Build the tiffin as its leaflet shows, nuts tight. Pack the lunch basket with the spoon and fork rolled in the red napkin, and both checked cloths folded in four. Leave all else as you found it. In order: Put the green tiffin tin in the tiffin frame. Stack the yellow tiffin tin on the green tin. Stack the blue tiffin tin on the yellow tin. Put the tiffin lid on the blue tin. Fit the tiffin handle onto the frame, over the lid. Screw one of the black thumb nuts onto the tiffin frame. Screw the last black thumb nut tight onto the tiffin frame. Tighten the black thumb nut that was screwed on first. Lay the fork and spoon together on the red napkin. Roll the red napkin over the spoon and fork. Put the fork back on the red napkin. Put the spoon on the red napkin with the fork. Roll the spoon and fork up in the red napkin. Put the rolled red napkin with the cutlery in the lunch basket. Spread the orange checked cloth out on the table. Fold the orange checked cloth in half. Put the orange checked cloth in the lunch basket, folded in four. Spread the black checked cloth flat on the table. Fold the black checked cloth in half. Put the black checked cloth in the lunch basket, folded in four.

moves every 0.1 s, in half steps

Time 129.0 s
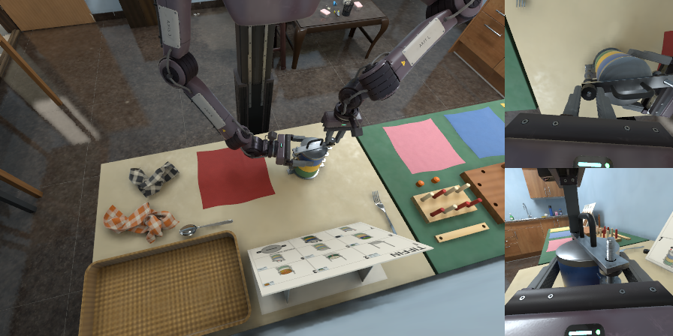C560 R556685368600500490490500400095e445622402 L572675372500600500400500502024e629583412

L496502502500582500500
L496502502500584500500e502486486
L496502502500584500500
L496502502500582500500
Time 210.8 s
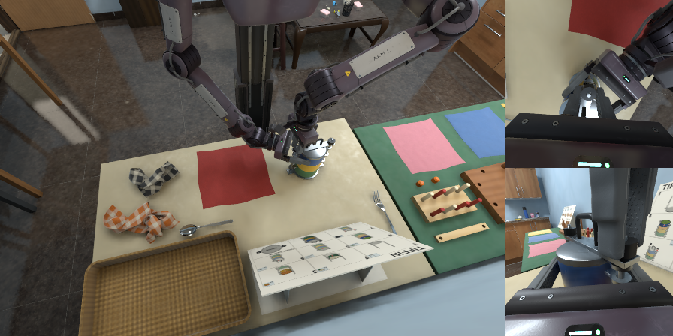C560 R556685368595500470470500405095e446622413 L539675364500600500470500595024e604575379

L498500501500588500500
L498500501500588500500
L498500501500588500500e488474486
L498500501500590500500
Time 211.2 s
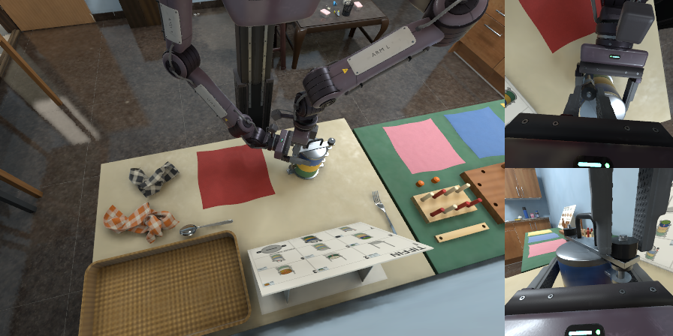C560 R556685368595500470470500405095e445623414 L539675364500600500536500593024e602569375

L498500501500588500500
L499500503500588500500e483470484
L499500503500588500500
L499500503500582500500
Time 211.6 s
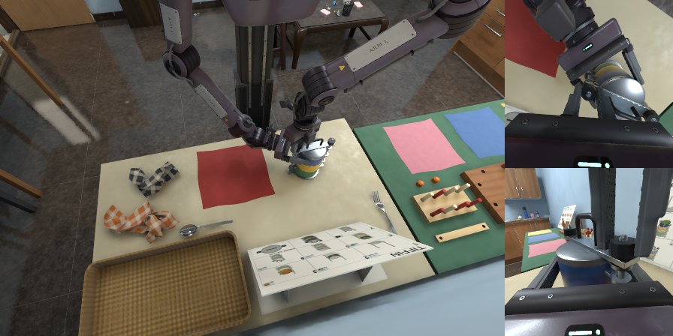C560 R556685368595500470470500405095e445623414 L539675364500600500587500550024e599562372

L499500503500550500500
L499500503500518500500
hold
hold
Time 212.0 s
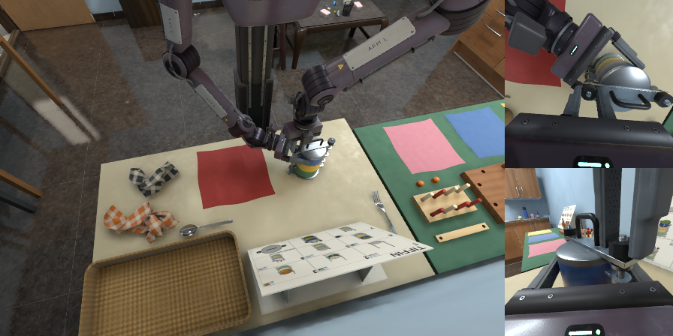C560 R556685368595500470470500405095e445623414 L539675364500600500596500528024e598561371

L499500503500536500500
L499500503500574500500
L499500503500586500500e488490495
L499500503500588500500e498504501
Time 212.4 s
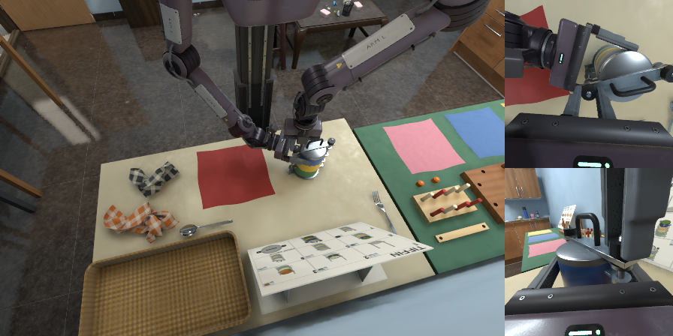C560 R556685368595500470470500405095e445623414 L539675364500600500599500484024e596558370

L499500503500588500500e496504500
L499500503500588500500e497500499
L499500503502588499500e496496497
L499500503502588499500e495500498
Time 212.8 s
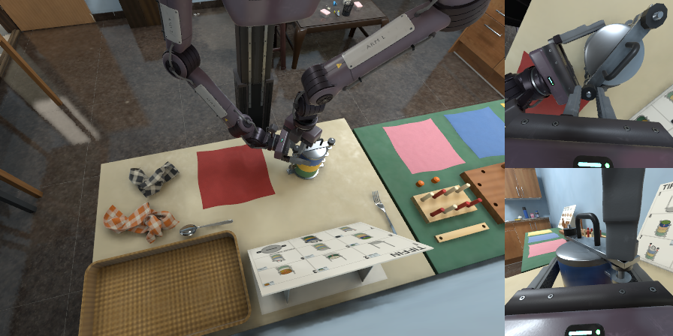C560 R556685368595500470470500405095e445623414 L539675364500600500567500426024e596558370

L499500503500588500500e500500500
L499500503500588500500e504508503
L499500503500588500500
L501500502500588500500e497498499
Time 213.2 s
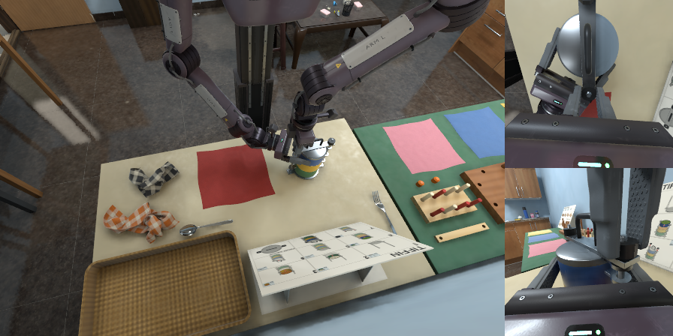C560 R556685368595500470470500405095e445623414 L539675364500600500506500400024e595557369

L501500502500588500500e504506503
L501500502502588499500e504508503
L501500502502588499500
L501500502500582500500
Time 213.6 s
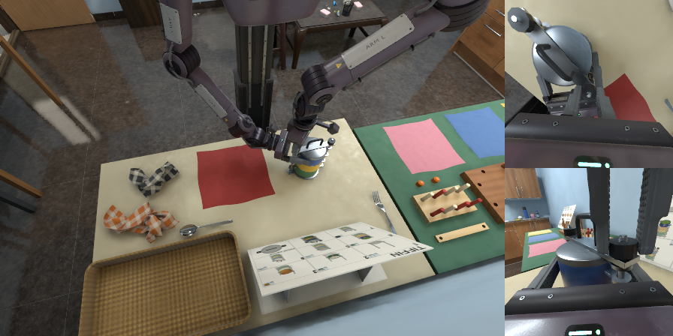C560 R556685368595500470470500405095e445623414 L539675364500600500442500418024e595557369

L500500500500550500500
hold
L500498500500502500500
hold
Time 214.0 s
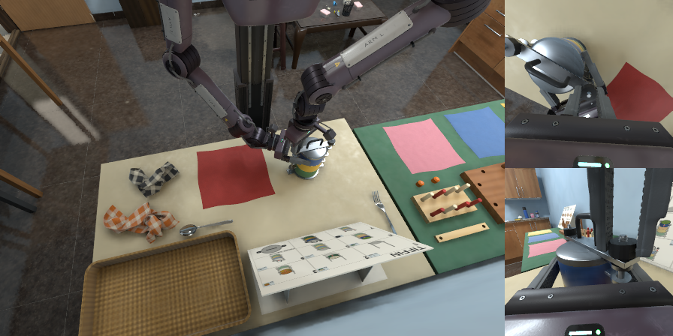C560 R556685368595500470470500405095e445623414 L539675364500600500425500433024e594555369

L500498500500500500510
L500498500500500500508
hold
hold
hold
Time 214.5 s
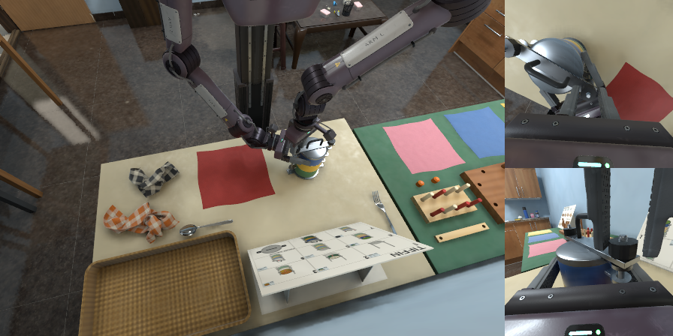C560 R556685368595500470470500405095e445623414 L539675364500600500425500434032e594555369

L499500503
L500500504
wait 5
L501500502
hold
hold
hold
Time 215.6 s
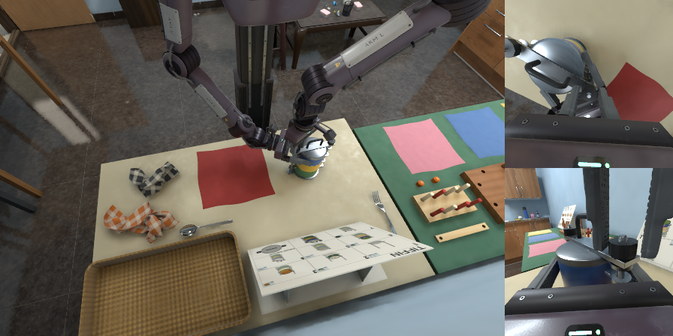C560 R556685368595500470470500405095e445623414 L539675364500600500425500434032e594555369

L499500503500456500500
L499500503500414500500
L499498503500400500500
L499498503499400498500
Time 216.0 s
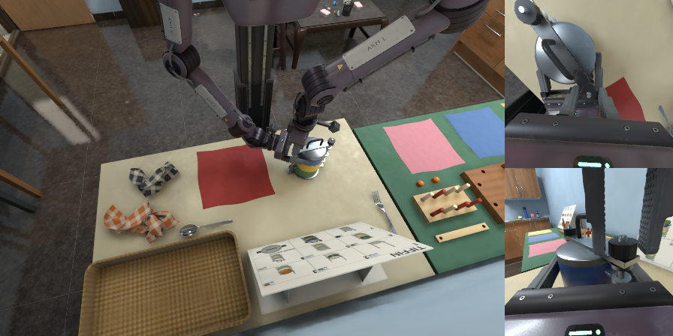C560 R556685368595500470470500405095e445623414 L539675364500600500468500405032e598560371

L499500503497400499500
L500500500498400501500
L498498501500400500500
L499498503500400500500
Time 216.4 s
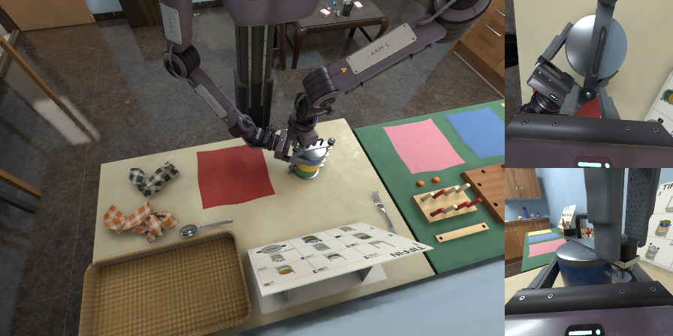C560 R556685368595500470470500405095e445623414 L539675364500600500543500410032e602568374

L501500502498400501500
L501500502500398500500
L499500503500400500500e506524513
L499500503499400498500
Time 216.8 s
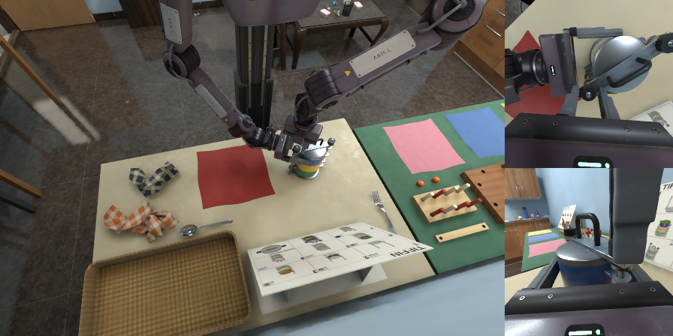C560 R556685368595500470470500405095e445623414 L539675364500600500594500466032e605574378

L498498501499400498500
L499498503500400500500
L499500503498400501500
L499500503498400501500
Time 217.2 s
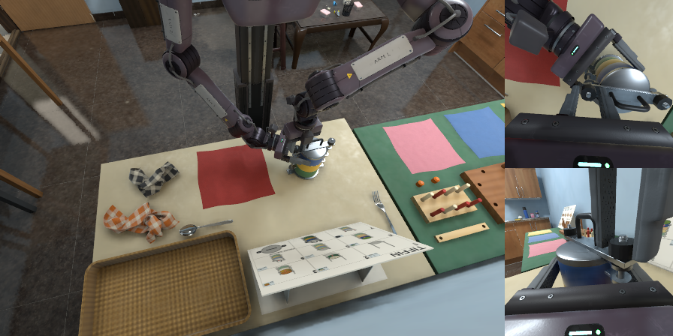C560 R556685368595500470470500405095e445623414 L539675364500600500591500541032e606580382

L501500502500398500500
L500500500500398500500e498502501
L499498503500400500500
L498498501500400500500e496498497
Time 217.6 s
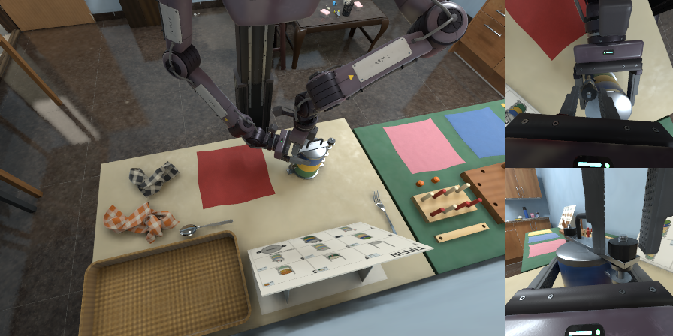C560 R556685368595500470470500405095e445623414 L539675364500600500537500593032e606583384

L501500502500400500500e498498496
L500498500500400500500e498496496
L499498503500400500500e497500499
L499498503500400500500e496498497
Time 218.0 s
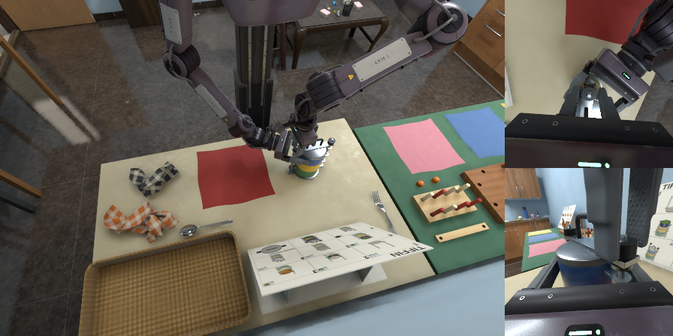C560 R556685368595500470470500405095e445623414 L539675364500600500462500592032e606582384

L499500503500398500500e499500498
L501500502500398500500e499504503
L501500502500400500500e500500500
L501498502500408500500
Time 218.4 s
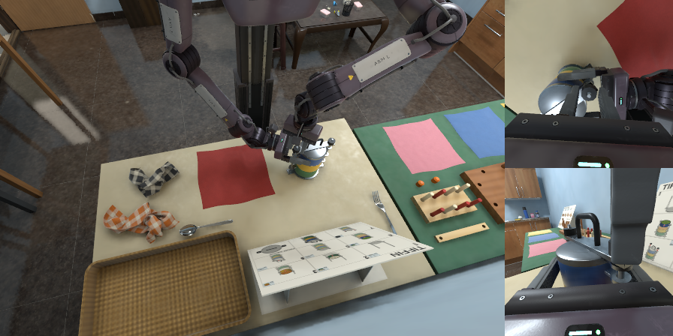C560 R556685368595500470470500405095e445623414 L540675364500600500408500539032e606582384

L499498503500442500500
hold
hold
hold
L498498501500500500468
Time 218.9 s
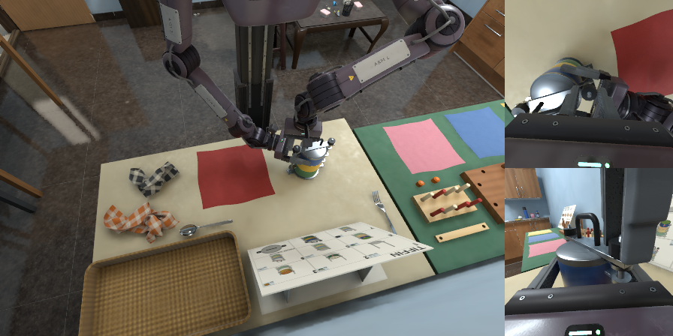C560 R556685368595500470470500405095e445623414 L539675364500600500401500514032e606584385

hold
hold
hold
hold
hold
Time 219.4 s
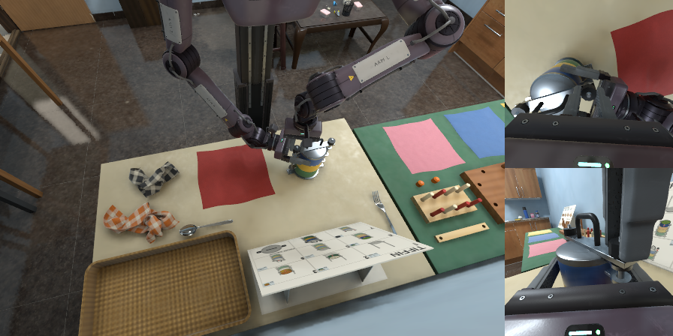C560 R556685368595500470470500405095e445623414 L539675364500600500401500514024e606584385

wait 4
L499500503
hold
hold
L499502503500538500500e500486491
L499502503500576500500
L499502503500588500500
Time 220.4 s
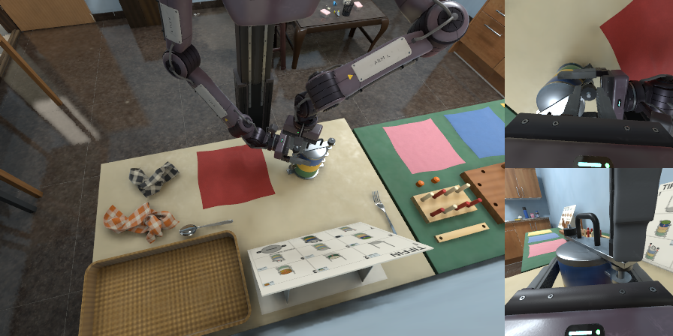C560 R556685368595500470470500405095e445623414 L539675364500600500413500549024e606581383

L499502503500588500500
L499502503500588500500e494476483
L499500503500590500500
L499500503500590500500
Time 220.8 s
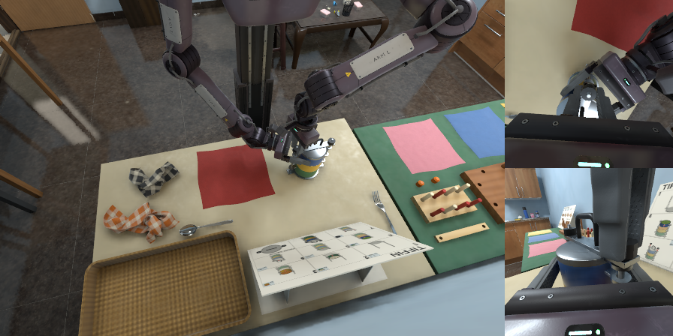C560 R556685368595500470470500405095e445623414 L539675364500600500463500593024e605577380

L499500503500588500500
L499500503500588500500e489474483
L499500503500588500500
L499500503500588500500
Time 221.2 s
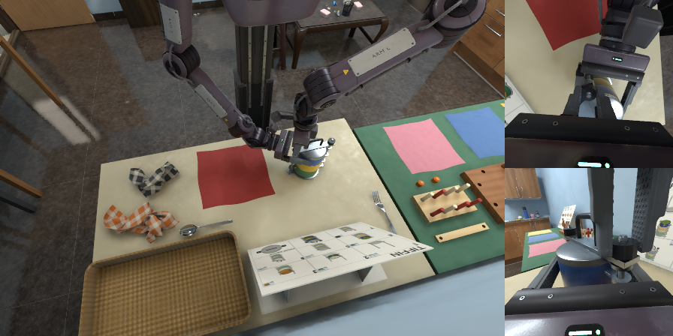C560 R556685368595500470470500405095e445623414 L539675364500600500529500596024e603571376

L499500503500588500500
L499500503500588500500e486472485
L499500503500588500500
L499500503500588500500
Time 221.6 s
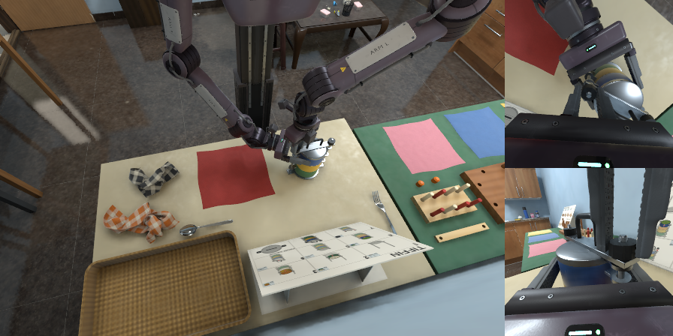C560 R556685368595500470470500405095e445623414 L539675364500600500582500557024e601565373

L501500502500582500500
L501500502500550500500e487484491
hold
L501500502500502500500
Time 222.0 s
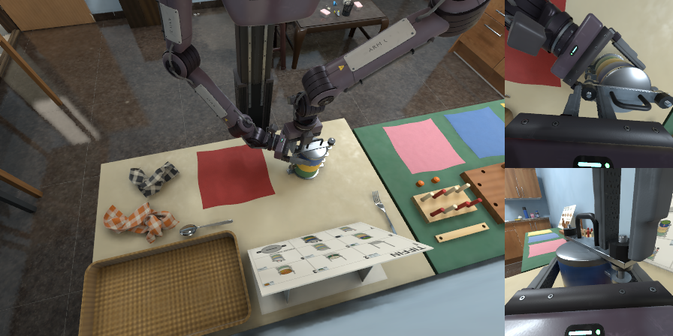C560 R556685368595500470470500405095e445623414 L539675364500600500596500529024e599562372

hold
hold
L499500503500538500500
L499500503500574500500
L501500502500586500500e488486493
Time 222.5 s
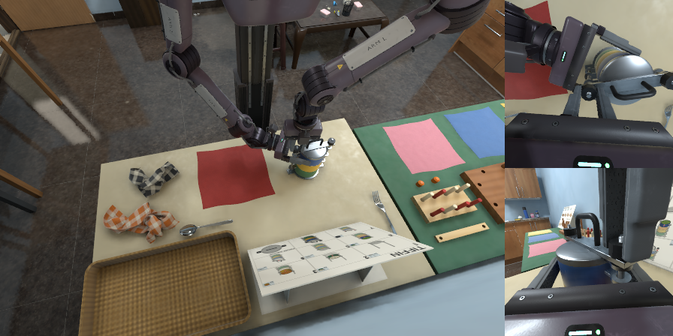C560 R556685368595500470470500405095e445623414 L539675364500600500600500493024e597559370

L501500502500588500500
L501500502500588500500e495498498
L501500502500588500500e501506502
L501500502500588500500e501506502
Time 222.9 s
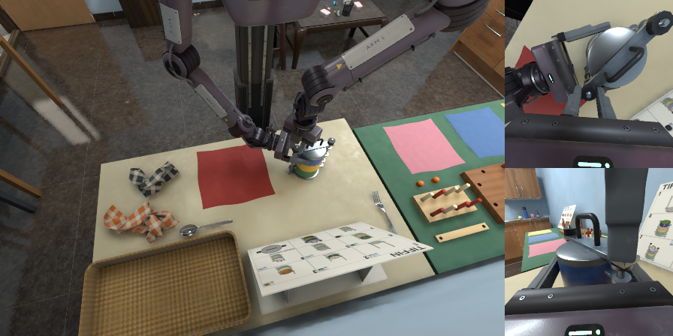C560 R556685368595500470470500405095e445623414 L539675364500600500573500432024e596558370

L501500502500588500500e497498499
L501500502500588500500e498504501
L501500502500588500500e497500499
L501500502500588500500e497500499
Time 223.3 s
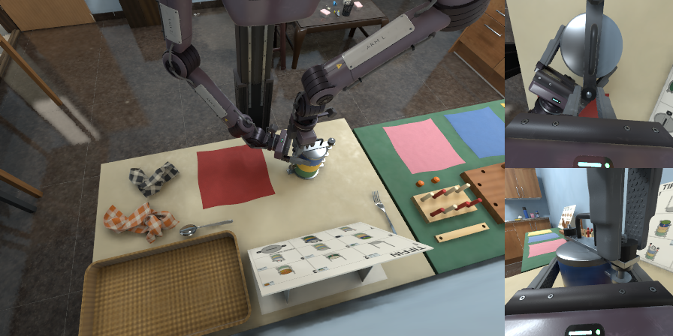C560 R556685368595500470470500405095e445623414 L539675364500600500514500401024e596558370

L499500503500588500500e503502501
L501500502500588500500e498504501
L501500502500588500500e496504500
L501500502500588500500e495498498
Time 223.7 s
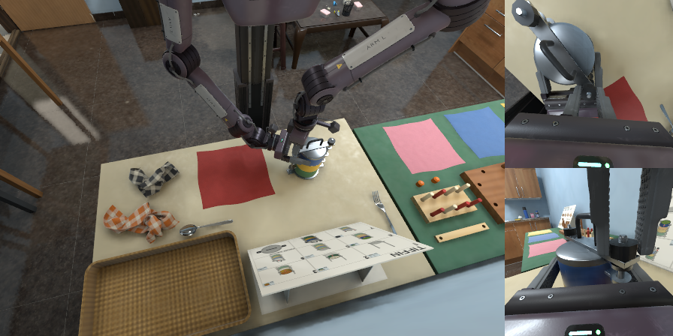C560 R556685368595500470470500405095e445623414 L539675364500600500449500414024e596558370

L501500502500582500500
L501500502499550498500
L501500502499516498500
hold
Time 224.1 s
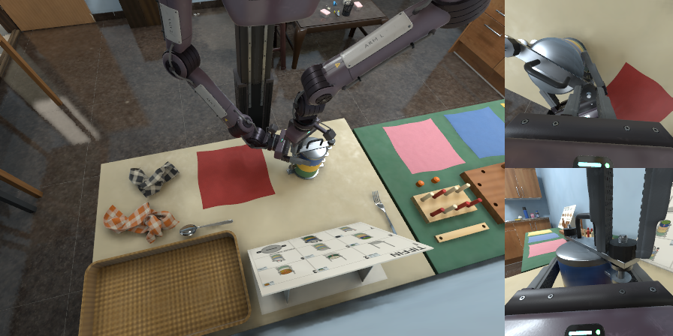C560 R556685368595500470470500405095e445623414 L539675364500600500425500433024e594556369

hold
L501500502502500499510
L501500502502500499508
hold
hold
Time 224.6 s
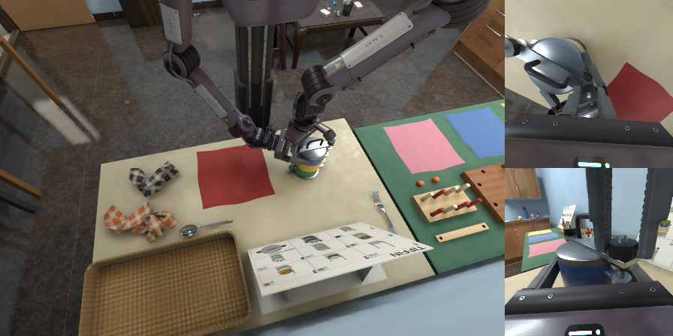C560 R556685368595500470470500405095e445623414 L539675364500600500425500433034e594556369

L499498503
hold
hold
hold
L498500501498458501500
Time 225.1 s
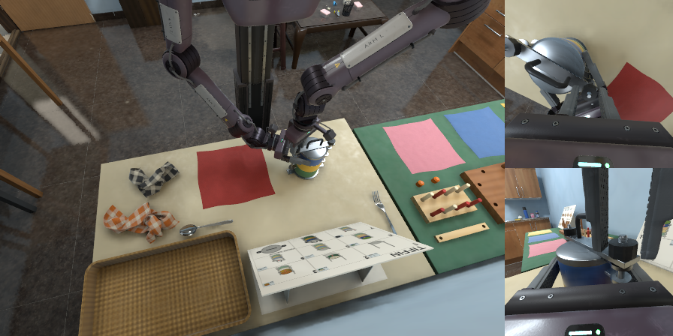C560 R556685368595500470470500405095e445623414 L539675364500600500428500430032e594556369

L498500501498414501500
L502500504500400500500
L501498502500400500500
L499498503500400500500
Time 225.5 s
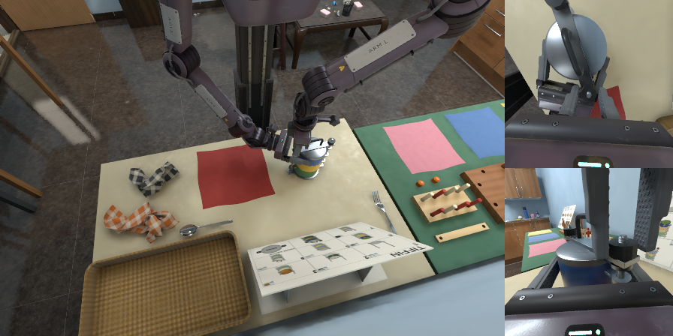C560 R556685368595500470470500405095e445623414 L539675364500600500496500400032e599563372

L499500503500400500500
L501500502499400498500
L501500502499400498500
L500500500498400501500
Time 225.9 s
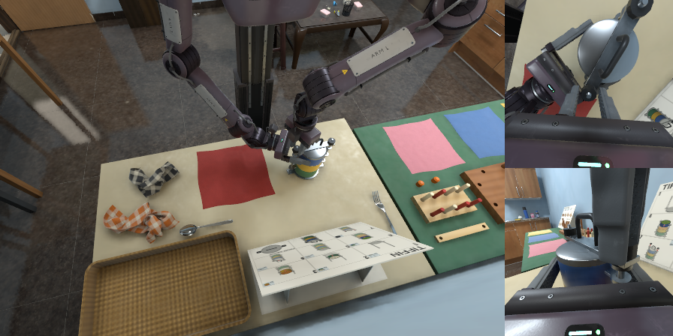C560 R556685368595500470470500405095e445623414 L539676364500600500567500426032e603570376

L498498501498400501500
L499498503500400500500
L499500503500400500500
L499500503500400500500
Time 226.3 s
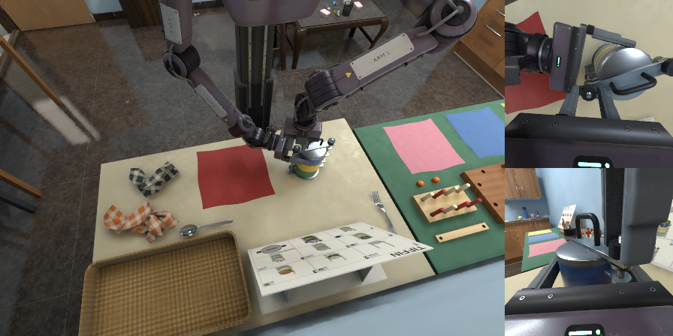C560 R556685368595500470470500405095e445623414 L539675364500600500600500493032e605577380

L499498503499400498500
L499498503499398498500e502520513
L498500501498398501500
L500500500498400501500e504516512
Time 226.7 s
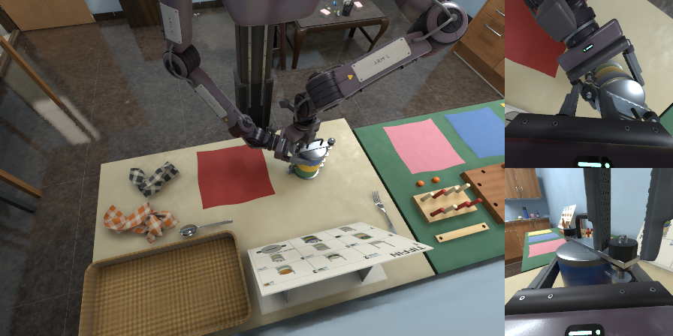C560 R556685368595500470470500405095e445622414 L539675364500600500576500565032e606582383

L501500502500400500500e500502500
L499498503500400500500e497500499
L498498501500400500500e498498496
L501500502500400500500
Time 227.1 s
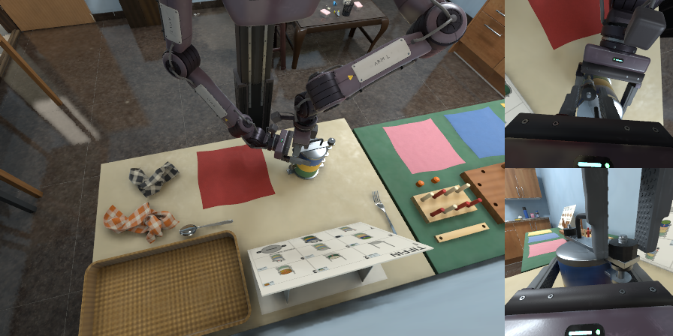C560 R556685368595500470470500405095e445623414 L539675364500600500509500600032e606583384

L499500503500400500500e499498498
L499500503500398500500
L498498501500398500500e498496496
L501498502500400500500e499498498
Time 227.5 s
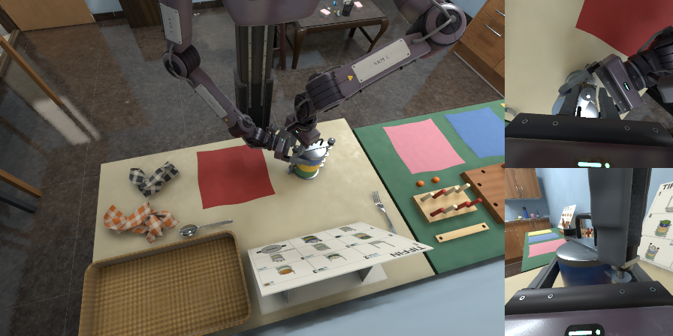C560 R556685368595500470470500405095e445623414 L539675364500600500437500577032e606583384

L500498500500400500500e498494496
L500500504500400500500
L499498503500406500500e502512508
L499500503500442500500
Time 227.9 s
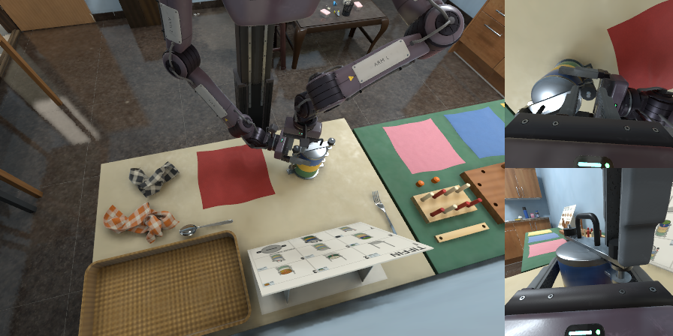C560 R556685368595500470470500405095e445623414 L539675364500600500402500518032e606584385

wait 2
L501498502500500500500
hold
L499498503500500500468
hold
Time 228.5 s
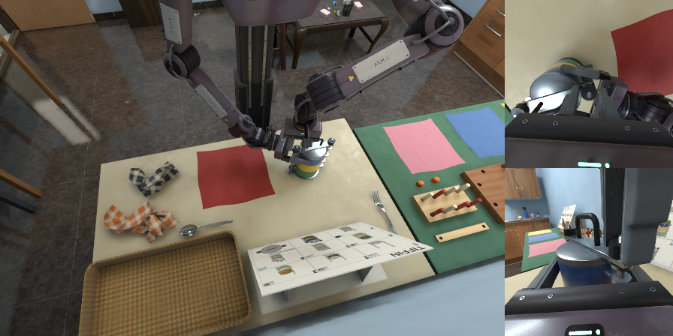C560 R556685368595500470470500405095e445623414 L539675364500600500401500514032e606584385

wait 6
L498500501
hold
hold
L498500501500532500500
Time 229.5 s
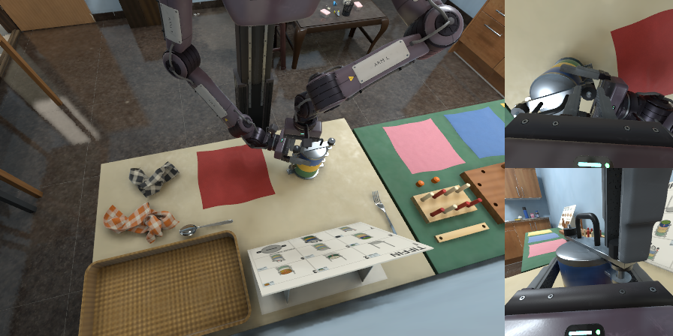C560 R556685368595500470470500405095e445623414 L539675364500600500401500514025e606584385

L498500501500564500500
L498500501500576500500
L498500501500576500500e497478486
L498500501500576500500
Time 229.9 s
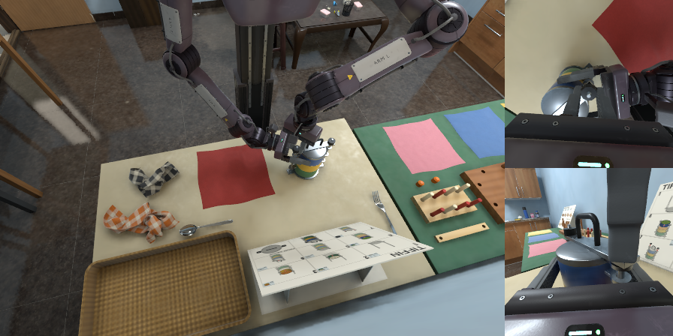C560 R556685368595500470470500405095e445623414 L539675364500600500422500563025e606581382

L498500501500576500500
L498500501500576500500
L498500501500574500500e495478485
L498500501500574500500
